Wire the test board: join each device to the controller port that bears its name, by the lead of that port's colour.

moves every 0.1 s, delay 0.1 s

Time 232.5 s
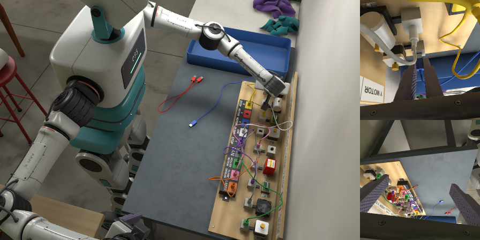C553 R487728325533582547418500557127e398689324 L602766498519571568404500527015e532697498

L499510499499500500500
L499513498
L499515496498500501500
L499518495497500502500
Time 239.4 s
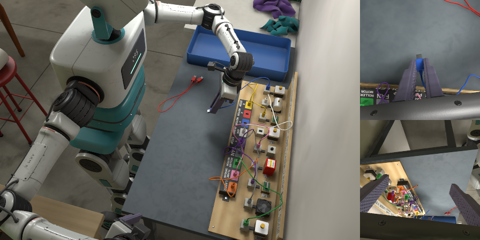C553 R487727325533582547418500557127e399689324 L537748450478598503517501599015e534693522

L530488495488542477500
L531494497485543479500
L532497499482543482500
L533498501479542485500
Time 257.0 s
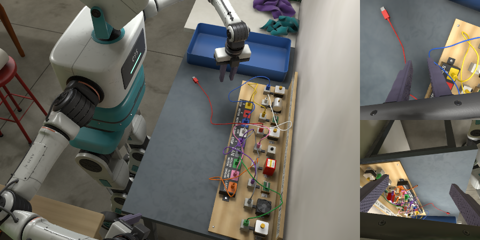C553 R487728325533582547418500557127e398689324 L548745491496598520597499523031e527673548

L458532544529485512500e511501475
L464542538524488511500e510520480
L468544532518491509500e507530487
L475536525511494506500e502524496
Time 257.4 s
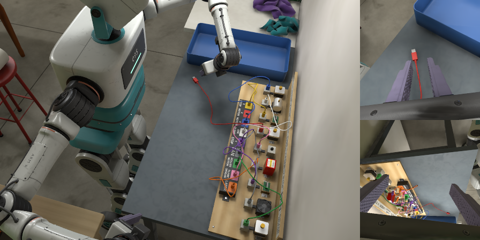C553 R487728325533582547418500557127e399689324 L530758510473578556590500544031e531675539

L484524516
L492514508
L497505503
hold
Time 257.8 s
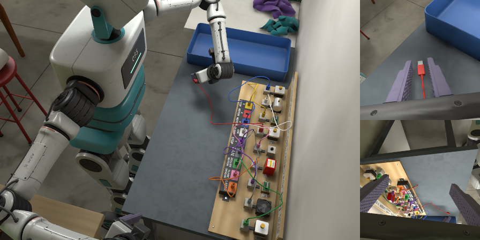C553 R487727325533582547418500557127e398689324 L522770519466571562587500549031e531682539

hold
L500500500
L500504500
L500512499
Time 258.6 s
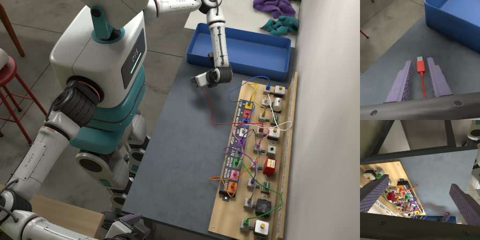C553 R487728325533582547418500557127e398689324 L522776518466571562587500548031e532686537

L500503500499500500469
hold
L501501500500500500500
hold
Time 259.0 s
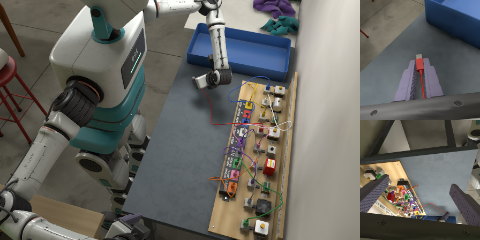C553 R487728325533582547418500557127e398689324 L521778518465571562587500549015e531687537

L502498498
L505492494498501499500
L510479488494503497500
L515466481489506494500e497472513
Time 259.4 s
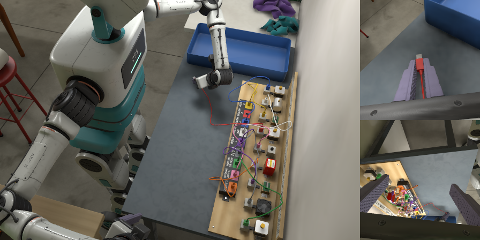C553 R487728325533582547418500557127e398689324 L523777517466571561588500548015e532686537

L519457476482510492500e491465522
L521452473476513491500e483466534
L523454470471515490500e475474543
L528461465467517491500e472485543
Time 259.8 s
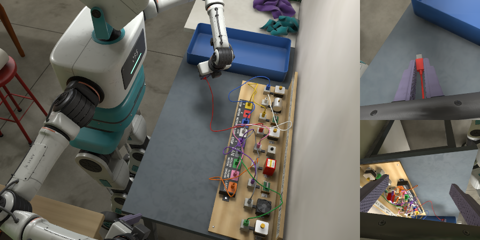C553 R487728325533582547418500557127e399689324 L531759507484589543594501534015e527673547

L532473461464518493500e471501541
L536485458461519496500e474512534
L538494458461519498500e481519524
L541497458461518500500e491520512
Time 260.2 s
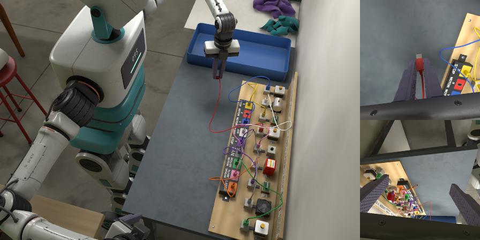C553 R487727325533582547418500557127e398689324 L544746490499600492600502506015e515671564

L542500458464516502500
L543505459469514503500
L537518464475511504500
L524538475484507503500
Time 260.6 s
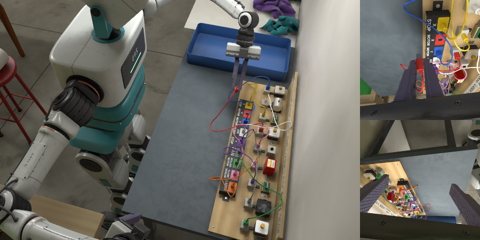C553 R487727325533582547418500557127e398688324 L562745471487582443598501479015e518681562

L514548486491503502500
L512539492e510520479
L512525495500500500500
L509511497
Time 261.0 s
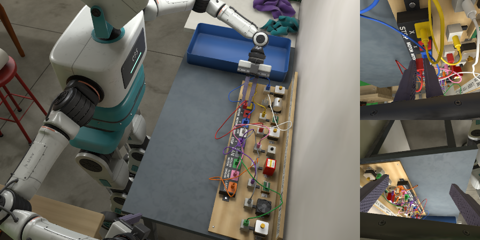C553 R487728325533582547418500557127e398689324 L571761464480570431596500472015e524694550

L505504498
hold
hold
hold
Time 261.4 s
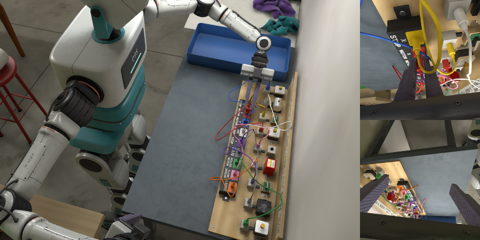C553 R487728325533582547418500557127e398689324 L574764463480571432596500472015e526695547

L500501500
L500503500
L500505500
L500508500
L500510501
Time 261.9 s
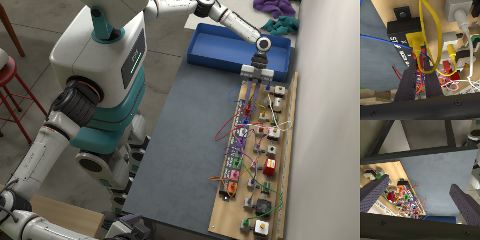C553 R487728325533582547418500557127e398689324 L574765463480571432596500472015e526695546

L500512503501500500500
L500515504502500500500
L501516505503499500500
L501520506504499500500
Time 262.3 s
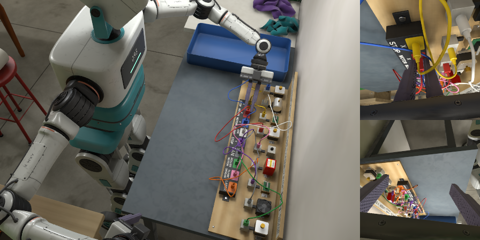C553 R487727325533582547418500557127e398689324 L574767463480570431596500472015e526697545

L501519507504500499500
L501520508505500499500
L501519507
L500511504504499500500
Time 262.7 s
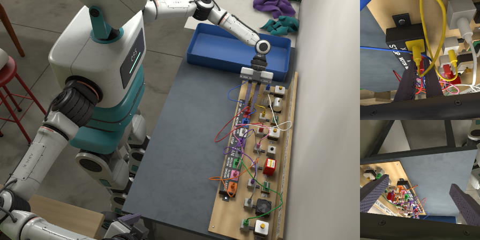C553 R487727325533582547418500557127e398689324 L574768463480569431596499472015e526699545

L499503501503499500500
L499501500502500500500
hold
hold
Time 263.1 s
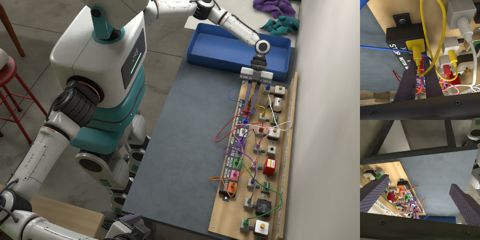C553 R487728325533582547418500557127e399689324 L574768463481570431596500472015e526698546

hold
L499501500501500501510
L499501500501500501509
hold
hold
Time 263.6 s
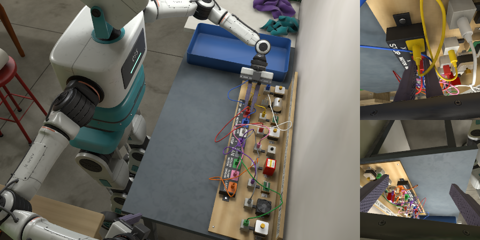C553 R487727325533582547418500557127e399689324 L574768463480571432596500472022e526698546

L501500500
hold
L501496502
L502491506
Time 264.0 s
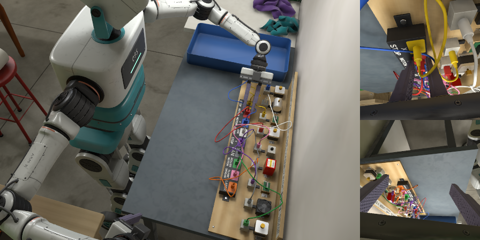C553 R487727325533582547418500557127e398689324 L574768463480571432596501472024e526698545

L504481512e500488507
L505468519e497481513
L502456522500499499506e494477520
L494450522502497499500
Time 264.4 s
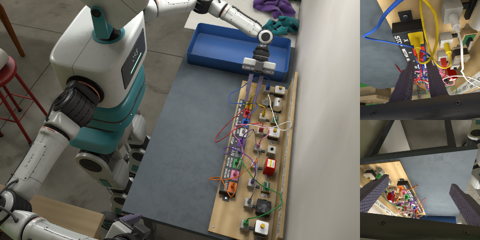C553 R487727325533582547418500557127e398689324 L576757469481571432596500473024e525693549

L484457529504495500500
L475473542504494500500
L469486551505494499540
L466490554505493499540
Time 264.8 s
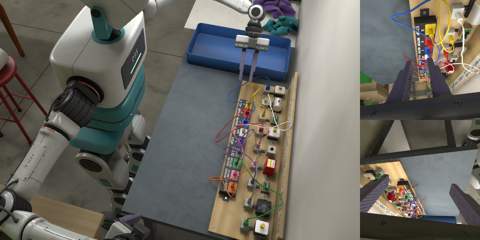C553 R487728325533582547418500557127e399689324 L568741485488575435598500481040e515683565

L466489553505493500540
L467488553505494501540
L469485550505495501540
L473483544504496500540
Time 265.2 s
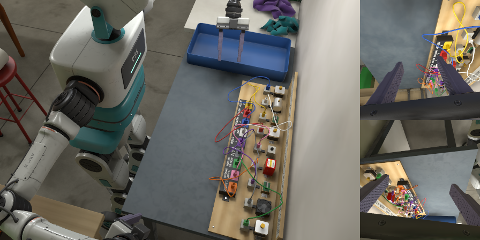C553 R487727325533582547418500557127e399689324 L553736509495580440600500492070e492680582

L479485534502498500540
L486490522501500501528
L493494512
hold
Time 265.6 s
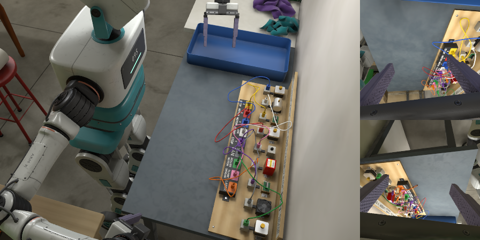C553 R487727325533582547418500557127e398689324 L545730522497582443600500495110e476680588

hold
hold
hold
hold
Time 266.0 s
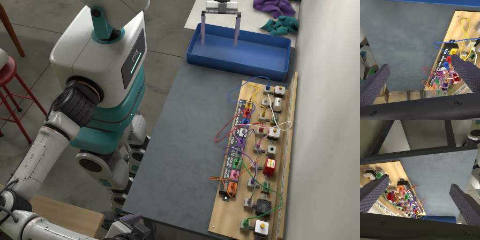C553 R487728325533582547418500557127e398689324 L545730522497582443600500495127e477680588

hold
hold
hold
hold
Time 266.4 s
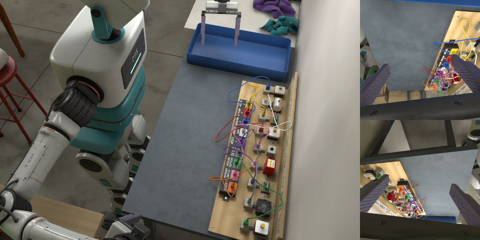C553 R487728325533582547418500557127e398689324 L545730522497582443600500495127e477680588

hold
hold
hold
hold
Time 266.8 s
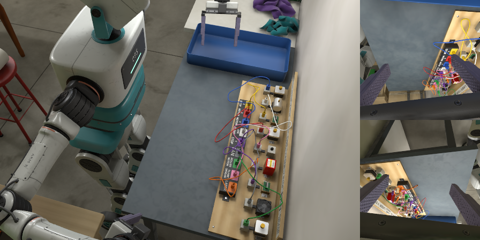C553 R487728325533582547418500557127e398689324 L545730522497582443600500495127e477680588

done
